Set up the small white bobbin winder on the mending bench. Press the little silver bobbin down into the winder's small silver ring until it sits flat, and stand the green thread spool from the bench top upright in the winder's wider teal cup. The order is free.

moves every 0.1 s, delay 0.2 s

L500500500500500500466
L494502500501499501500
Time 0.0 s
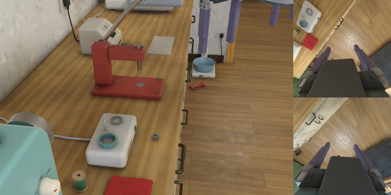C533 R592576463500600500580500560080e640526488 L538574418500600500580500560080e545522363

L485505501503497502500
L473509501506494504500
L462512502508492507500
L454515502509490509500
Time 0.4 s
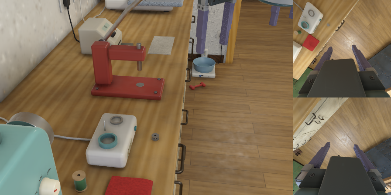C533 R592576463500600500580500560080e640526488 L534576418498600503579500562061e546523363

L448517502510489510500
L450516502509489510500
L455514502508490509500
L465511502506492508500
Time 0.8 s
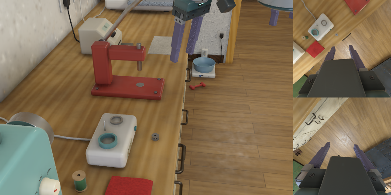C533 R592576463500600500580500560080e640526488 L516582419486598514569500572046e547524360

L475508501505494506500
L486504501503497504500
hold
hold
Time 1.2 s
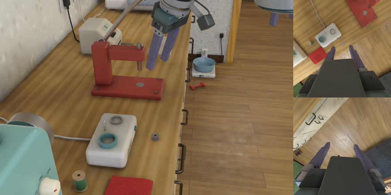C533 R592576463500600500580500560080e640526488 L503586419476595520562500579046e547525360

L500500501
hold
L500501500
R500503500e500503500 L500503500e500503500
R500509500e500509500 L500509500e500508500
R500516500e500516500 L500515500e500515500
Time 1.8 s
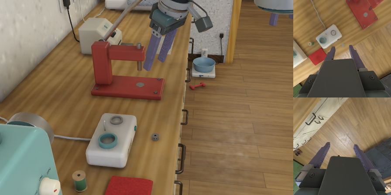C533 R592576463500600500580500560080e640526488 L502586420474595520562500579046e547525360

R500521500e500520500 L500520500e500520500
R500525500e500524500 L500525500e500522500
R500525500e500523500 L500525500e500522500
R500525500e500523500 L500525500e500522500
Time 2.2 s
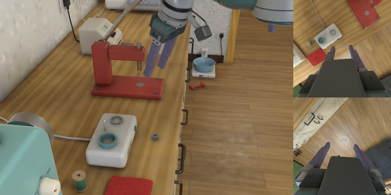C533 R592582463500600500580500560080e640531488 L502592419474595520562500579046e547530360

R500523500e500522500 L500523500e500522500
R500522500e500523500 L500523500e500522500
R500521500e500522500 L500521500e500522500
R500521500e500522500 L500521500e500522500
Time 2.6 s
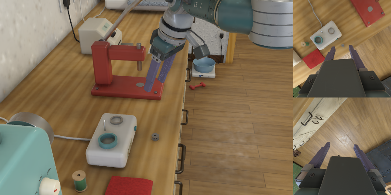C533 R592591463500600500580500560080e640541488 L502602420474595520562500579046e547539360

R500521500e500521500 L500520500e500522500
R500521500e500521500 L500521500e500522500
R500522500e500522500 L500522500e500522500
R500522500e500522500 L500523500e500522500
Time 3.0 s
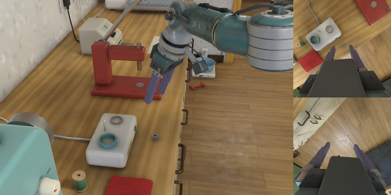C533 R592600463500600500580500560080e640550488 L502610420474595520562500579046e547548360

R500522500e500522500 L500522500e500522500
R500522500e500522500 L500522500e500522500
R500522500e500522500 L500521500e500522500
R500522500e500522500 L500522500e500522499
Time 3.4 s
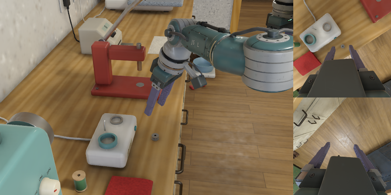C533 R592609463500600500580500560080e640558488 L502619420474595520562500579046e547557360

R500521500e500522500 L500522500e500522499
R500519500e500521500 L500520500e500522499
R500515500e500518500 L500515500e500520499
R500509500e500511500 L500509500e500513499
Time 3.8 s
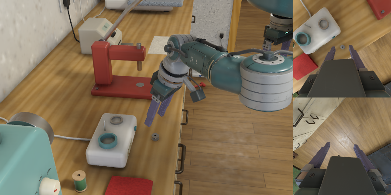C533 R592618463500600500580500560080e640567488 L502628420474595520562500579046e547566360

L500503500
hold
hold
hold
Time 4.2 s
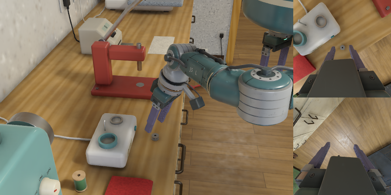C533 R592622463500600500580500560080e640572488 L502632420474595520562500579046e547571360

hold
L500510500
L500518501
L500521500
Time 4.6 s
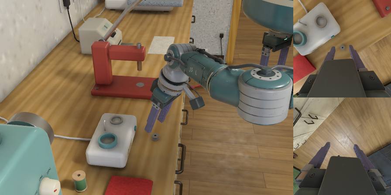C533 R592622463500600500580500560080e640572488 L502632420474595520562500579046e547571360

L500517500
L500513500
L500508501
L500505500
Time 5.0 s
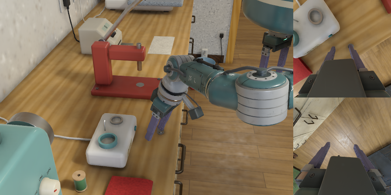C533 R592622463500600500580500560080e640572488 L502640420474595520562500579046e546572361

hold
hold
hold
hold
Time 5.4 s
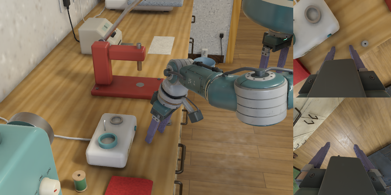C533 R592622463500600500580500560080e640572488 L502642420474595520562500579046e546573362

L502496503
L505491508500499500500
L509487515
L511486521500499500500
L514488526500499500500
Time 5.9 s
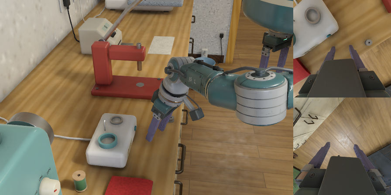C533 R592622463500600500580500560080e640572488 L503640421474595520561500579046e546573362

L516491529
L518496530500499500500
L517502529
L513510523500499500500
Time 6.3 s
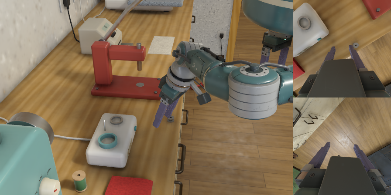C533 R592622463500600500580500560080e640572488 L509635430474595519560500580046e544573367

L509516515
L504516507
L502512502
L500506501
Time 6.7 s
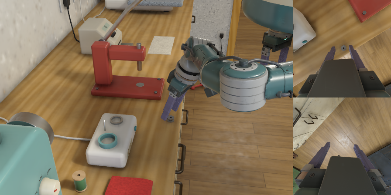C533 R592622463500600500580500560080e640572488 L514638440474595519559500581046e542575375

L500504500
hold
L500501500500499500500
hold
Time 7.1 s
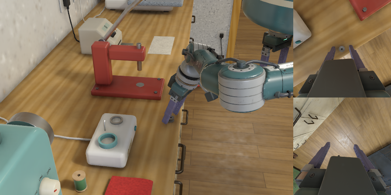C533 R592622463500600500580500560080e640572488 L514642441474595519559500581046e542576376

hold
hold
L500499499
L500498499500500500468
hold
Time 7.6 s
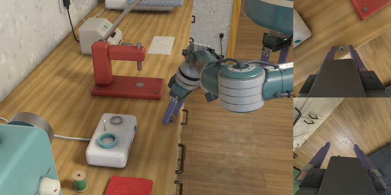C533 R592622463500600500580500560080e640572488 L514642441474595519558500581046e542576376

hold
hold
hold
hold
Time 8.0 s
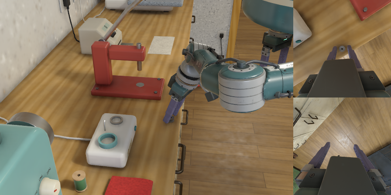C533 R592622463500600500580500560080e640572488 L514641440474595519558500581031e542576376

L499499500
L497491499
L493481497500499500500
L483472491500498500490
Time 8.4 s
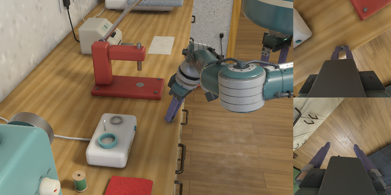C533 R592622463500600500580500560080e640572488 L514641440474595519558500581020e542576376

L472469486500498500500
L461470481500498500500
L455474479500497500500
L451477477500497500500
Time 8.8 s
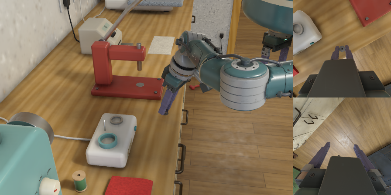C533 R592622463500600500580500560080e640572488 L508631437473595519557500582020e543573374

L450480477500497501500
L454486478499497501500
L460491481499497501500
L471496487
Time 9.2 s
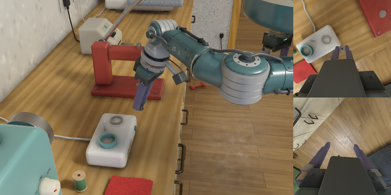C533 R592622463500600500580500560080e640572488 L489622428474595518554499584019e542571376

L480499491
L489501495
hold
L499500500500499501500
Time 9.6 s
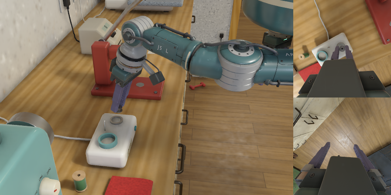C533 R592622463500600500580500560080e640572488 L477620422473595517552499586019e541569385

hold
hold
hold
L499508500
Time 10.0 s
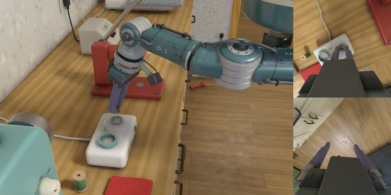C533 R592622463500600500580500560080e640572488 L476620422472595517551500586019e541569386

L499515500
L500518500
L500514500
L500510500
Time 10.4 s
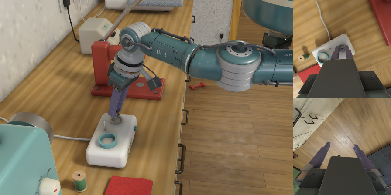C533 R592622463500600500580500560080e640572488 L476623422472595517551500586019e541570386

L500507501
L500506500
L500504500
L500503500
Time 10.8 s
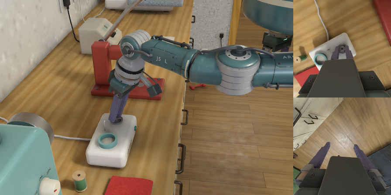C533 R592622463500600500580500560080e640572488 L476627422472595517551500586019e541572386

hold
hold
L500501500500500500527
L500500500
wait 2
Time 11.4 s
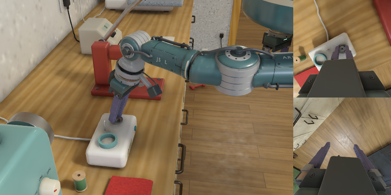C533 R592622463500600500580500560080e640572488 L476628422472595517551500586019e541573386

L499499500
hold
hold
hold
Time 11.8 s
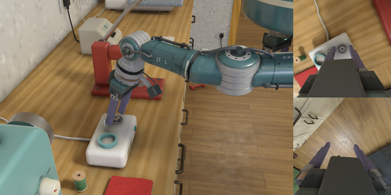C533 R592622463500600500580500560080e640572488 L476627422472595517551500586046e541573386

hold
L500490498500498501500
L499480495501494502500e499489487
L495472486502490504500
L490471475502488505500
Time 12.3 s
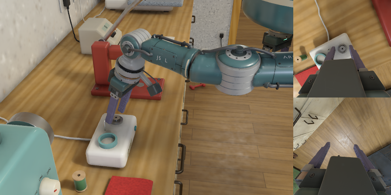C533 R592622463500600500580500560080e640572488 L476625422471594516550500587046e541572385

L485479461502486505500
L482490453503485506500
L480501448502485507500
L480509448502485507500
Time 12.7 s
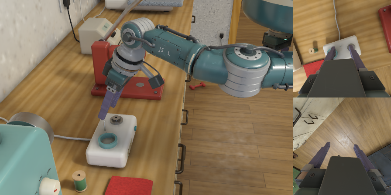C533 R592622463500600500580500560080e640572488 L471615411462592513534500594046e542568377

L480515450501485507500
L481518451501485507500
L484519457500486506500
L487518464500488505500
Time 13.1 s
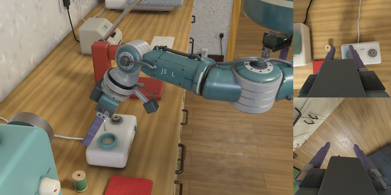C533 R592622463500600500580500560080e640572488 L463619390451587507513500599046e544570367

L490515475500491504500
L493511483500494503500
L497506492
L499502497
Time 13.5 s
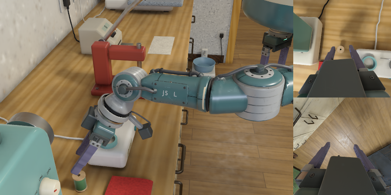C533 R592622463500600500580500560080e640572488 L458626377445584499498500600046e545572364

hold
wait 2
L500500500
L500502500
L500510501
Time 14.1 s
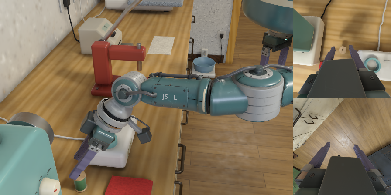C533 R592622463500600500580500560080e640572488 L458627375445583498497500600046e545572364

L500519502
L500522502
L500519500
L500513500
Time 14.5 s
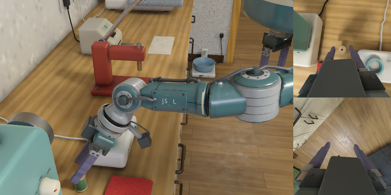C533 R592622463500600500580500560080e640572488 L458632376445583498497500600046e545574365

L500509500
L500505500
L500503500
hold
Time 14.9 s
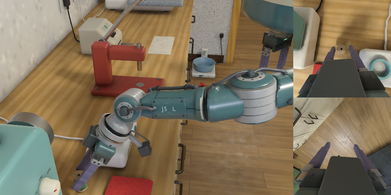C533 R592622463500600500580500560080e640572488 L458637376445583498497500600046e545576367

hold
hold
L500500500500500500478
hold
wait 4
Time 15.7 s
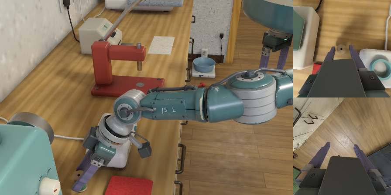C533 R592622463500600500580500560080e640572488 L458637376445583498497500600046e545576367

hold
L500500500500500500492
hold
hold
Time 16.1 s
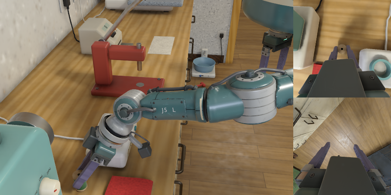C533 R592622463500600500580500560080e640572488 L458637376445583498497500600028e545576367

L501494501
L501485502
L504473507
L508464514
L514460524
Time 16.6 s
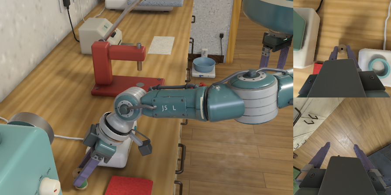C533 R592622463500600500580500560080e640572488 L458635376445583498497500600028e545575366

L520462533
L522469538500501500500
L522479538
L519489533
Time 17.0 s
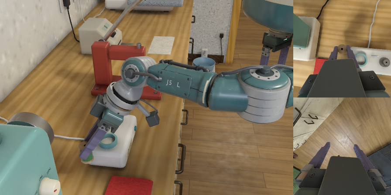C533 R592622463500600500580500560080e640572488 L463620385445583498497500600028e546571361

L514497524
L508501514
L504502507
hold
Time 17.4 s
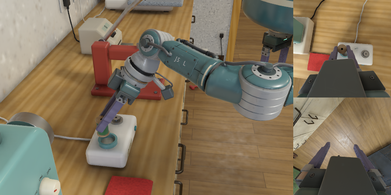C533 R592622463500600500580500560080e640572488 L471614398444583498497500600028e546570362

hold
hold
L500509500
L500517500
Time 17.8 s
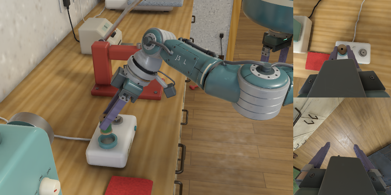C533 R592622463500600500580500560080e640572488 L472615399445583499498500600028e546570363

L501520499
L501516499
L500512500
L500508500
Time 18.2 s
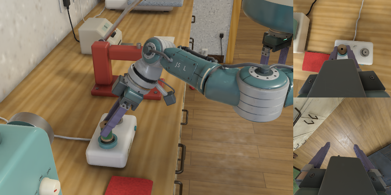C533 R592622463500600500580500560080e640572488 L472621399445583499498500600028e546571363

L500505500
hold
hold
hold
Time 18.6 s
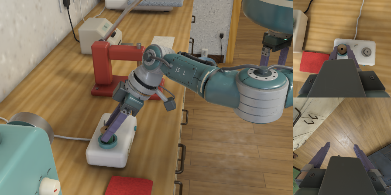C533 R592622463500600500580500560080e640572488 L472624399445583499498500600028e546572362

L500501500
L500501500500500500518
hold
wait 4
L500498500
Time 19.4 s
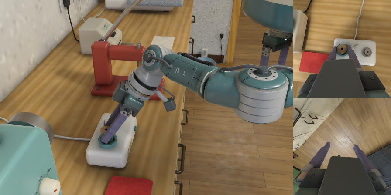C533 R592622463500600500580500560080e640572488 L472624399445583499498500600038e546572362

L501488500
L504474500
L512459499
L520453497
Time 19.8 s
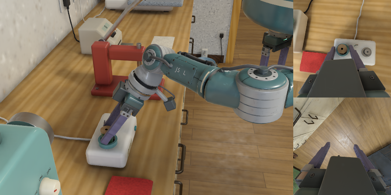C533 R592622463500600500580500560080e640572488 L472622399445583499498500600046e546571362

L525458497
L525469497
L517484498
L507495499
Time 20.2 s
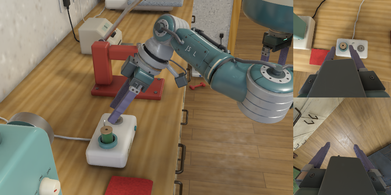C533 R592622463500600500580500560080e640572488 L479606399444583499498500600046e548568358

hold
hold
L500500500
hold
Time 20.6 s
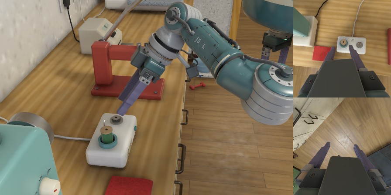C533 R592622463500600500580500560080e640572488 L483602398445583499498500600046e549568356

hold
hold
hold
hold
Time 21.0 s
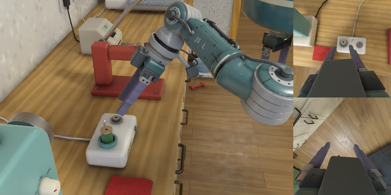C533 R592622463500600500580500560080e640572488 L483602398445583499498500600046e549568357

hold
hold
hold
hold
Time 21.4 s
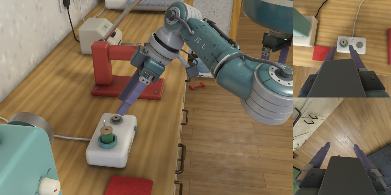C533 R592622463500600500580500560080e640572488 L483602398445583499498500600046e549568357

done
